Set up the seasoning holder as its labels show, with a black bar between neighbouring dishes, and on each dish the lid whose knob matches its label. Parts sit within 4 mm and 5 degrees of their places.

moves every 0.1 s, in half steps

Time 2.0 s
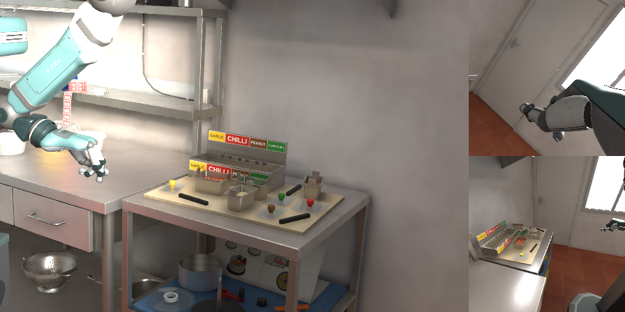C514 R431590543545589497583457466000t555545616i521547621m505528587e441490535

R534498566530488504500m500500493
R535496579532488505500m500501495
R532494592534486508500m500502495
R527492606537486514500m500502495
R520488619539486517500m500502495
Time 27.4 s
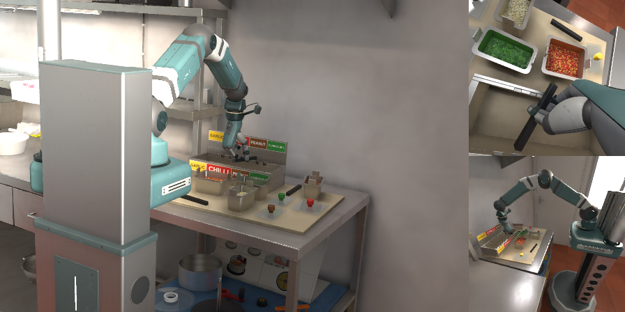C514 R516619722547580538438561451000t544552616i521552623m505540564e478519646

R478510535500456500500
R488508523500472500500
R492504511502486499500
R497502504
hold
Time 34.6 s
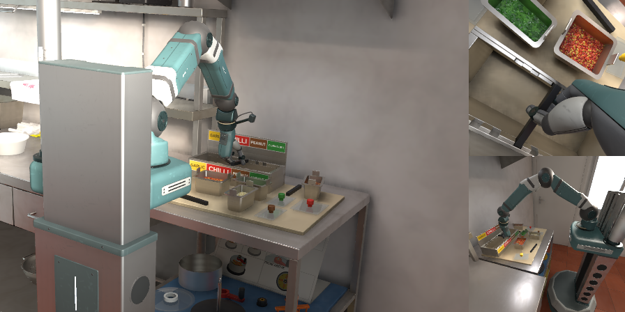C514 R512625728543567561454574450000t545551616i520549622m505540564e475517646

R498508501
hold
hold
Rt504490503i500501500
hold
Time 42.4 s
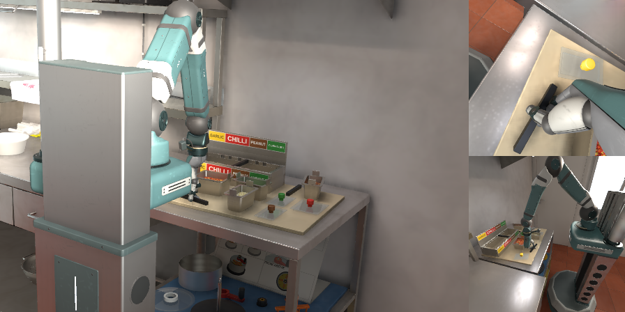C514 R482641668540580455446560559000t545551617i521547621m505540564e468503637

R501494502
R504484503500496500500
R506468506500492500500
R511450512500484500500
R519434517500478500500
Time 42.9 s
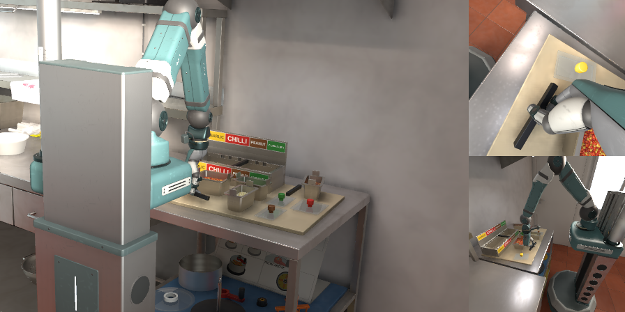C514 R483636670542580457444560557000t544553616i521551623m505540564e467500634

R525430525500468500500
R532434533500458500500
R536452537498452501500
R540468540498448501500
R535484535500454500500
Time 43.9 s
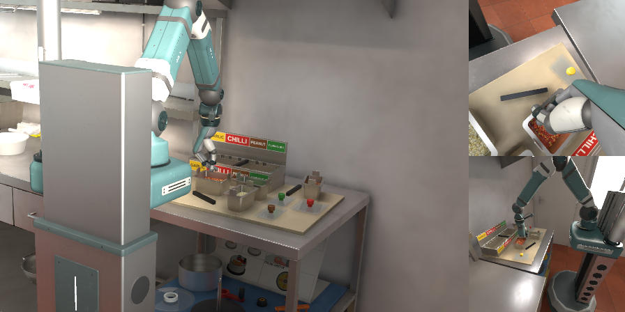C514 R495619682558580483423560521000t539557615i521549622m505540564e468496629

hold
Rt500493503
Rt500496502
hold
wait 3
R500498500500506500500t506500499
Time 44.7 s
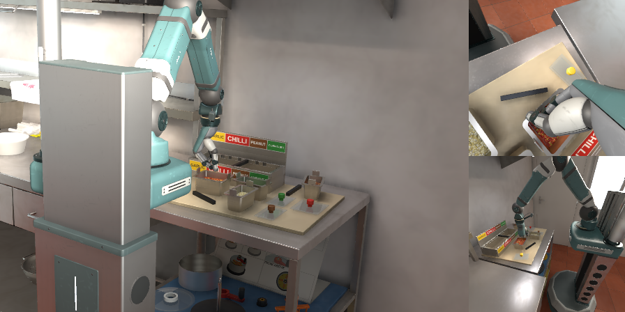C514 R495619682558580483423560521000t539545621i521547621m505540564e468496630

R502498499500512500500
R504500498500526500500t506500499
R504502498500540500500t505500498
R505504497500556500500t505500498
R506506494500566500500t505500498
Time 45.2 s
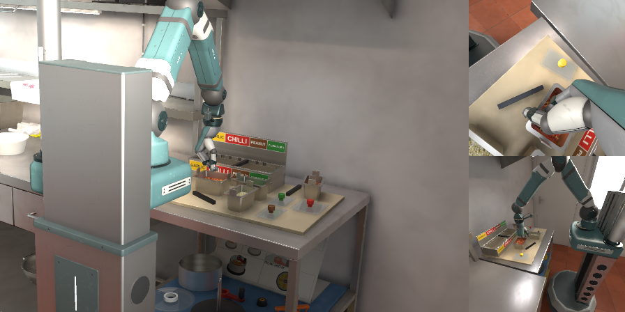C514 R495619681550580467433560543000t548545619i521547621m505540564e469497630

R507508492500572500500t505500499
R507508492500576500500t505500499
R504508491502578499500t504500498
R503508489502576499500
R502508487500576500500
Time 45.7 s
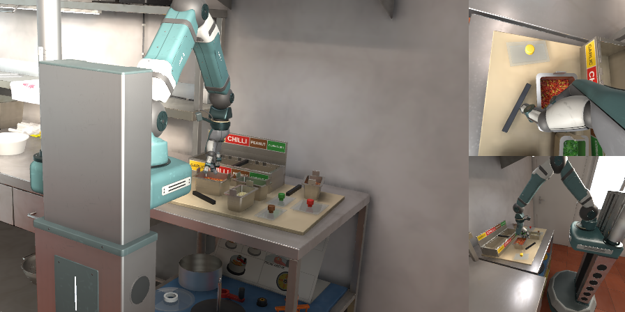C514 R495621678518580442476560576000t554545616i521547621m505540564e473498630

R499508487500576500500t501500500
R498508485500576500500
R497506486500574500500
R494508485500574500500
R492508486500574500500
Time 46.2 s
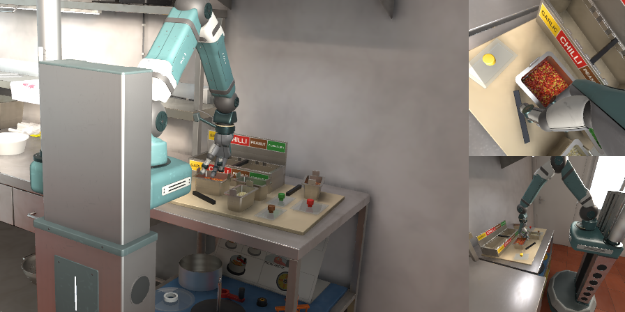C514 R493623674476580444531561573000t555545616i521547621m505540564e475497628

R491508487500574500500
R491508487502572499500
R489508488502572499500
R486508487500570500500
R485508490500570500500
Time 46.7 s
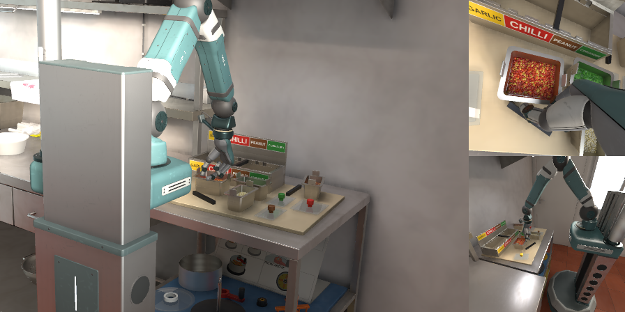C514 R489625672447580471570560538000t555545616i521547621m505540564e475495625

R486508492500568500500
R484508493500568500500
R483508494500566500500
R484508495500566500500
R485508497500566500500
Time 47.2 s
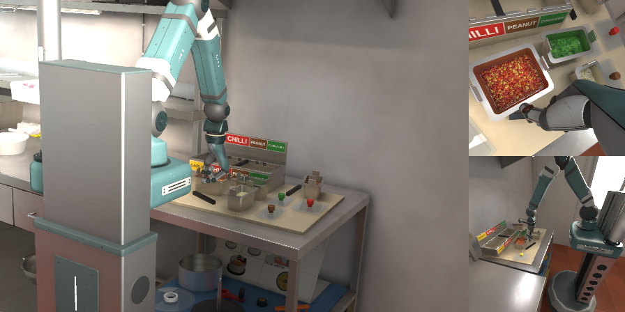C514 R485627671440580504580560495000t555545616i521547621m505540564e472493624

R485508497500564500500
R483508498500562500500t499501499
R485510502498562501500t500501499
R485512502498562501500t500501499
R486514503498560501500t500504498
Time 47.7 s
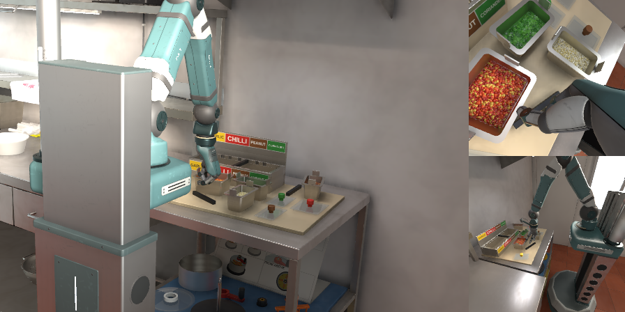C514 R481629672453580537563560451000t555539618i521547621m505540564e469492624

R487516505498556501500t499508497
R490518508496546502500t498514496
R492522507496534502500t496523493
R497524506495522503500t495526492
R498522505t495526492
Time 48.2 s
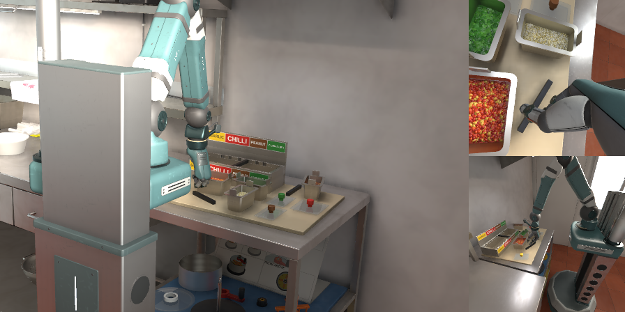C514 R479631673473579555538562431000t554545616i521547621m505540564e467494626

R500508504496502502500t500503499
Rt503491503
Rt504487504
R500500500498500501500t502490503
Rt501495502
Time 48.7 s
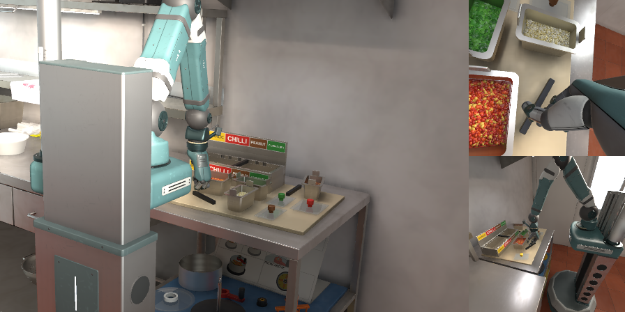C514 R479633674473580554536560429000t555548615i521547621m505540564e467495628

hold
Rt500498501
R502508499t500497501
R502518499
R501526497500502500500
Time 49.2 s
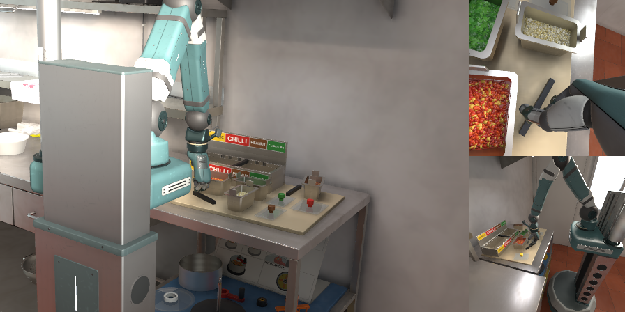C514 R479635673473580554536560428000t555544617i521547621m505540564e468496629

R501530497
R502526499
R500518500
R500508500t500501500
Rt500502499
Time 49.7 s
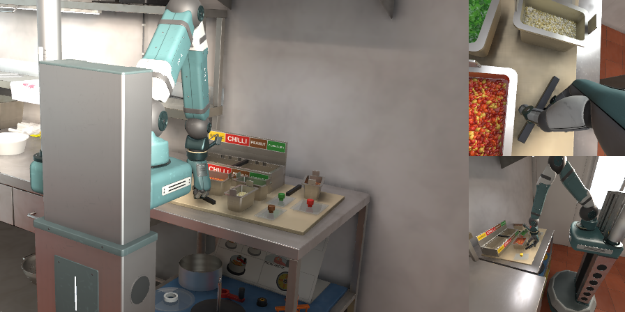C514 R479641673473580554535560428000t555543617i521547621m505540564e469499633

Ri500501501
Ri500502501
Rt493507500
Rt493507500
Rt493506500i500503501
Rt493502501i500504501
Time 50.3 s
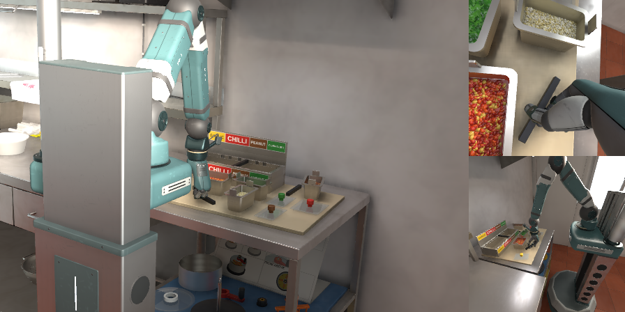C514 R479641673474580554535560428000t548551617i521547621m505540564e469499633

Rt494500501
Rt494498502i500503502
Rt494498502i500501501
Rt494500501i500500501
Rt494502500
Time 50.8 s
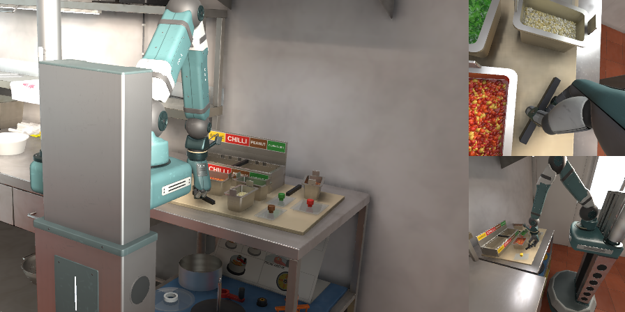C514 R479641673474580554535560428000t545549618i520547621m505540564e469499633

Rt494506498
Rt495507497
hold
hold
R500498500
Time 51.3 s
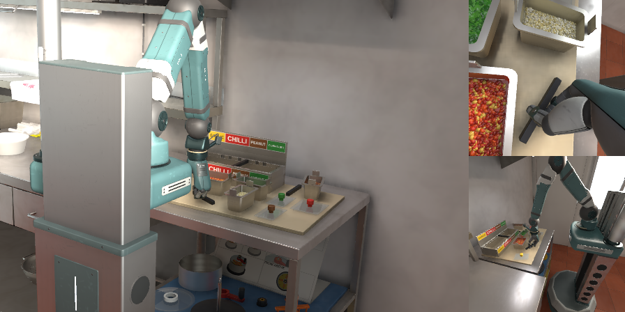C514 R479640673474580554535560428000t545551616i520548622m505540564e469499633

R500492500500498500500
R503480501500494500500
R507464501500486500500
R514442501500474500500
R522428502500464500500
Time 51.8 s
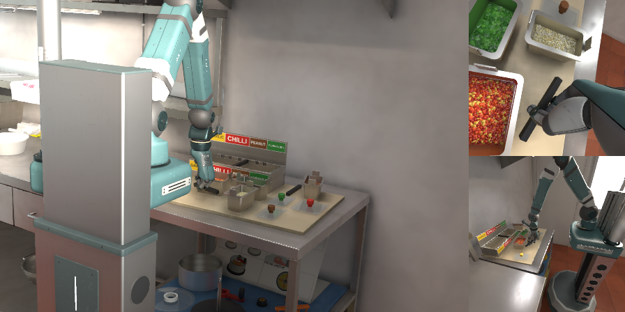C514 R481631673466580550545560434000t544552616i520550623m505540564e468494627

R529428502500454500500
R532438500500446500500
R534456500500442500500
R535474501500442500500
R540490510500440500500
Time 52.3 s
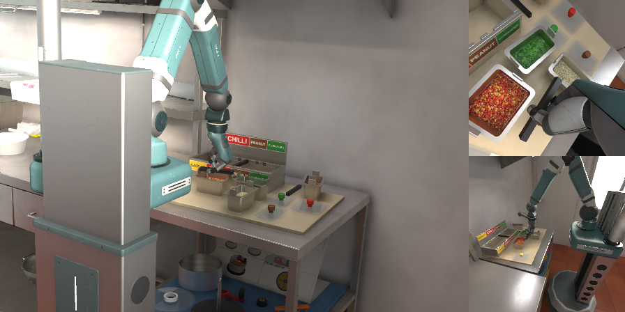C514 R488618673448580530569560460000t544552616i520550623m505540564e470489617

R546498521500440500500
R556500535500440500500
R563500552500438500500
R569502563500436500500
R573502570502434499500
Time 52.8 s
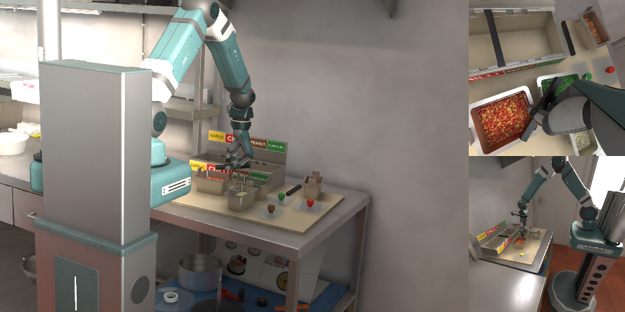C514 R503618682440580496579561504000t544552616i520550623m505540564e479497625

R574502576502434499500
R576504579502434499500
R577506581502434499500
R573506578502436499500
R561506569502446499500
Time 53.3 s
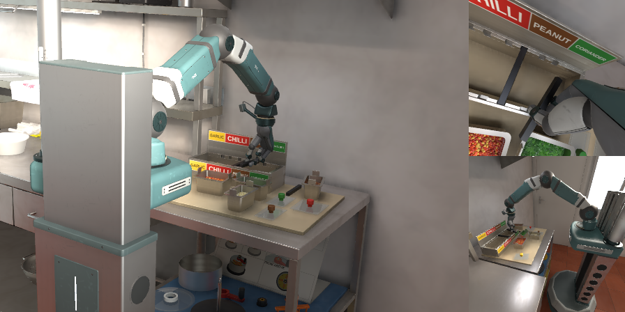C514 R525620703455579460560561552000t544552616i520550623m505540564e490518639

R546506555502458499500
R528504535502472499500
R515504519502486499500
R507502508500494500500
R501500502500498500500
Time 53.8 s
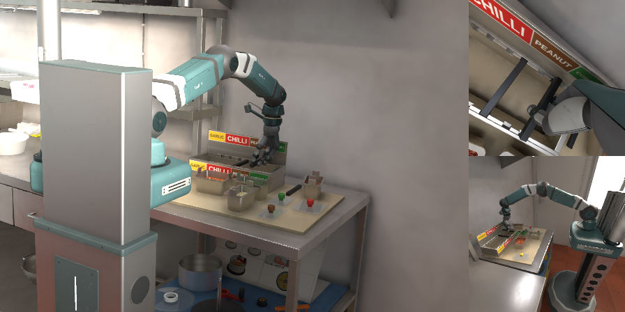C514 R531621710463579452549561563000t544552616i520550623m505540564e494532644

R500500500
hold
hold
R501502502496500502500
R499506503495498503500
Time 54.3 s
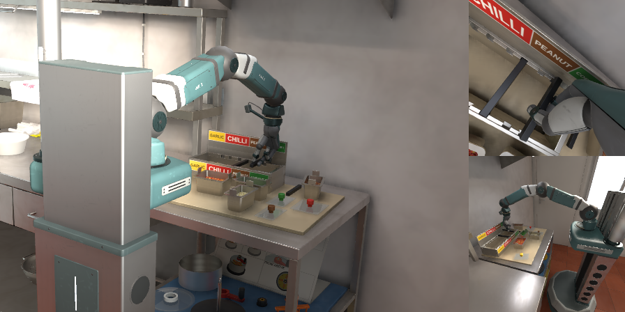C514 R531621710462579452549561562000t544552616i520550623m505540564e494533645

R498510501495498503500
R498508501496498502500
R499506498
R503504496
R504502495500502500500
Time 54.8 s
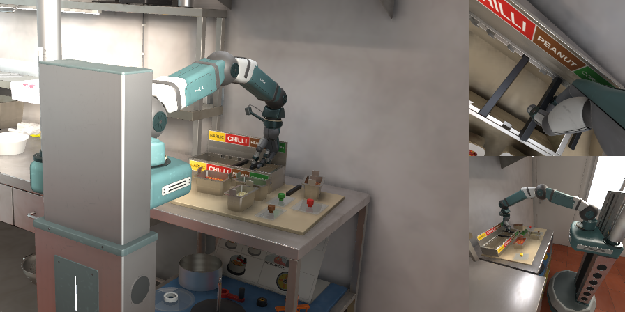C514 R531623710462577449547564561000t544552616i520550623m505540564e495536646

R504502495
hold
R499502498
R497502499t496504499
R496502500
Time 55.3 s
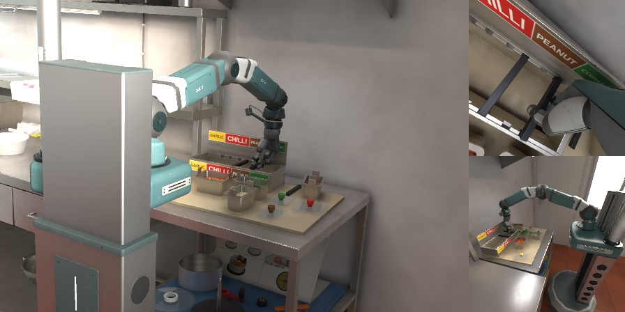C514 R531624709461577449547564561000t544552616i520550623m505540564e495536645

R496502502500498500500
R498500505
R501500506t496503499
R503502505i500499500
R504502503
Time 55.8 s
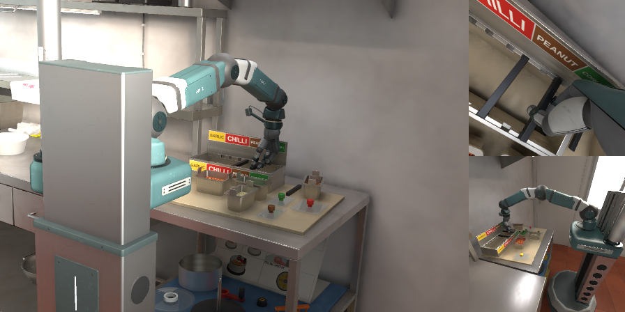C514 R531624710462577449547564561000t544551616i520549623m505540564e495537646

R504502500500502500500
hold
R502504499
R501506497
R499508498
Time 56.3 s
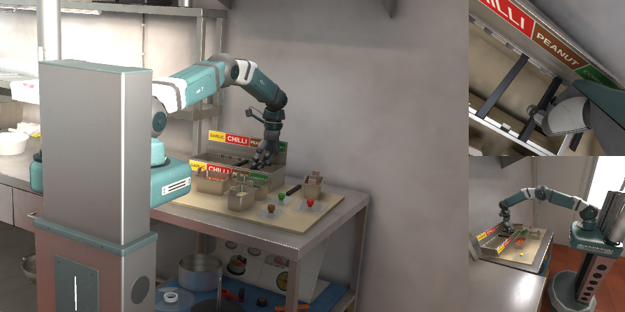C514 R531625710461577449547564561000t544551616i520549623m505540564e495538646

hold
hold
Ri500499500
hold
Rt504495501i500500499
Rt504492503i500500499
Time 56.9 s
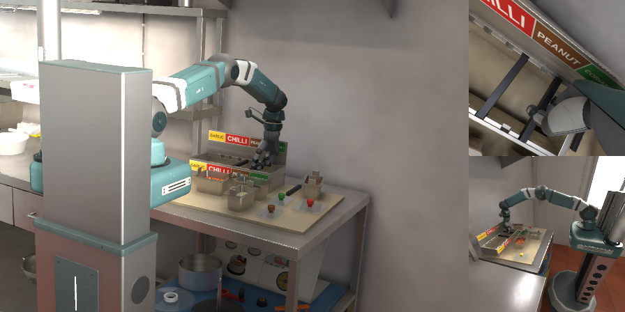C514 R531625710461577449547564561000t546550616i520549622m505540564e495538646

Rt504490503
Rt503493502i500500501
Rt501500500
hold
Rt500503500
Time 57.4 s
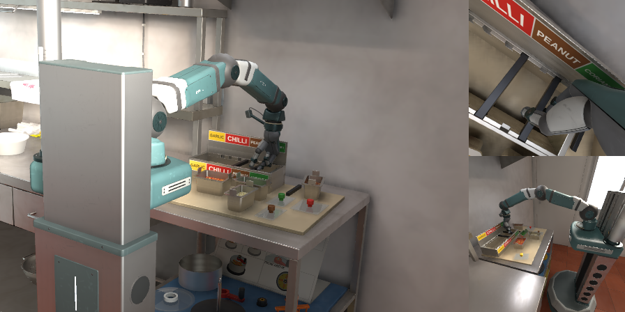C514 R531625710461577449547564561000t549544618i520549623m505540564e495538646

hold
hold
hold
Rt506501498
hold
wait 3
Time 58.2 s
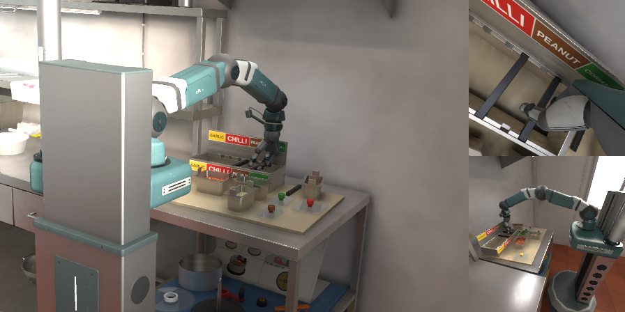C514 R531625710461577449547564561000t555546616i520549623m505540564e495538646

hold
R502496499
R501492497
R503486496
R504480491
R504476482
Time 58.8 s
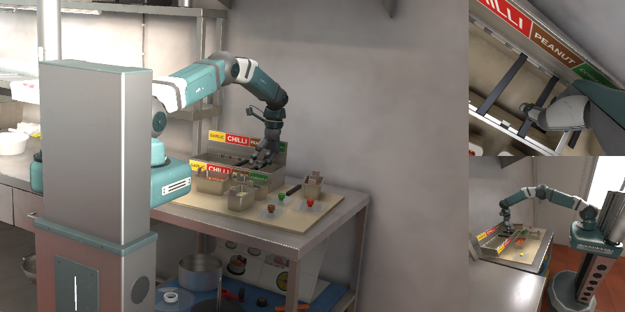C514 R532623709461577449547564561000t556546616i520549623m505540564e495535645

R507478462502502499500
R508482441
R512486418504502498500
R515490403504502498500
R516494397504504498500
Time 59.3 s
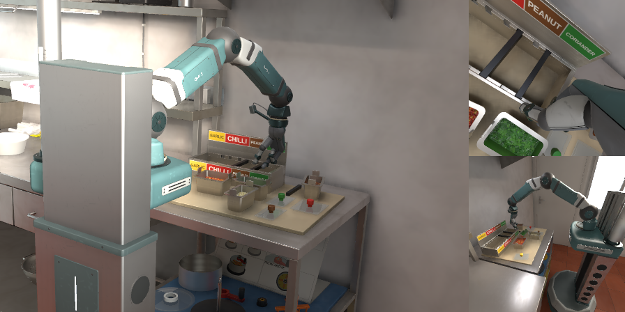C514 R535619691462579452549562561000t556546616i520549623m505540564e496517635

R515498403502504499500
R510502419502504499500
R508504441
R506504465500502500500
R505506484
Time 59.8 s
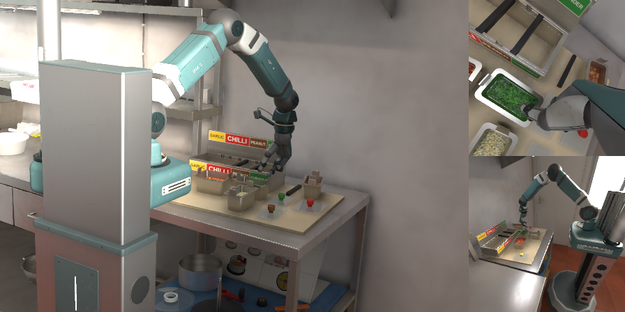C514 R538619672461580455552560561000t556546616i520549623m505540564e496507625

R502504495
R499502498
hold
hold
Rt493499502i501498498
hold
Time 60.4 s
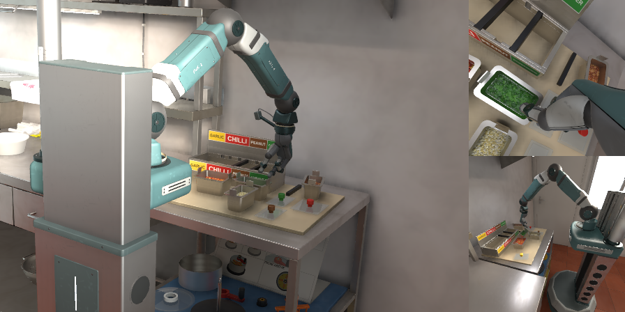C514 R538619672461580454552560561000t554546617i520548623m505540564e497507624

Ri500498498
Rt498500501i500497497
Ri500497497
hold
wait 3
R500508500
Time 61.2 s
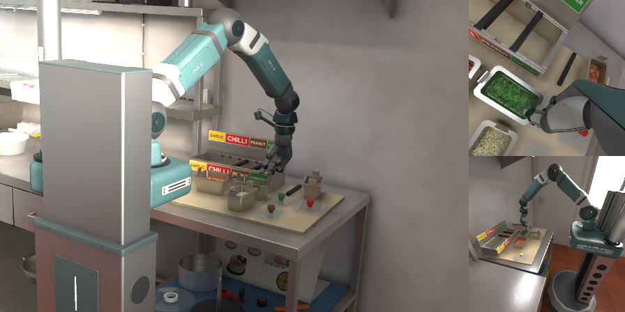C514 R538619672461580454552560561000t549545619i521543618m505540564e497507625

R500518500
R500528500
R500530500
R500526500
R500516500
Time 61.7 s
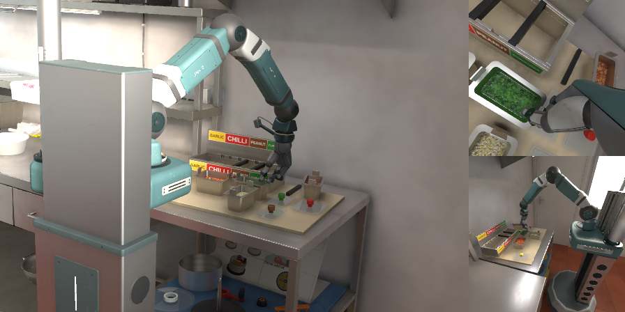C514 R538626672461580454552560561000t549545619i521543618m505540564e498510626

R500508500
hold
hold
hold
Rt482511498
hold
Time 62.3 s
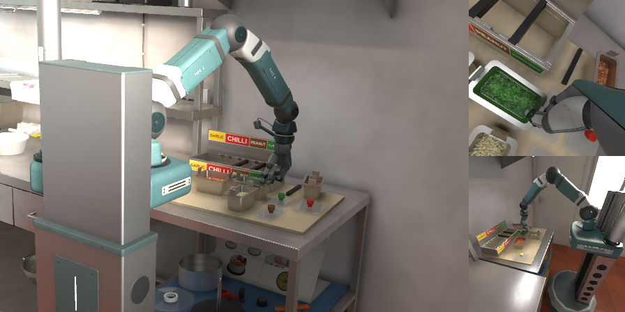C514 R538627672461580454552560561000t540549619i521543618m505540564e499511627

Rt483510497
Rt481508497i499499499
Rt480509497
Rt481512495i499498499
Rt482515493
Rt483517492i501497499
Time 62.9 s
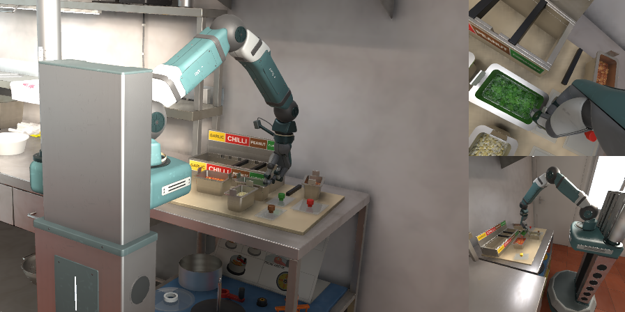C514 R538627672461580454552560561000t536551618i519544618m505540564e499511627

Rt484518490i501495498
hold
hold
hold
R500498500
R500494500
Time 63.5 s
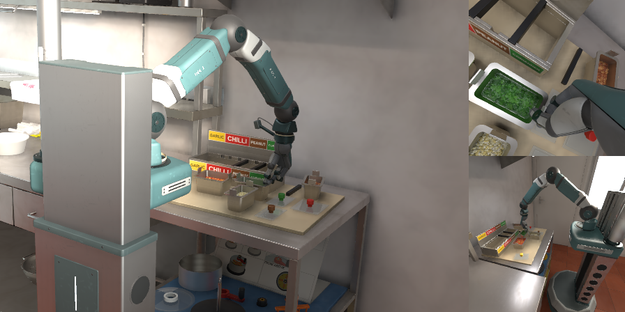C514 R538627672461580454552560561000t538552618i521545619m505540564e499511627

R496482497500508500500
R491470491500518500500
R484458484498532501500
R477450479498546501500
R470444478496558502500
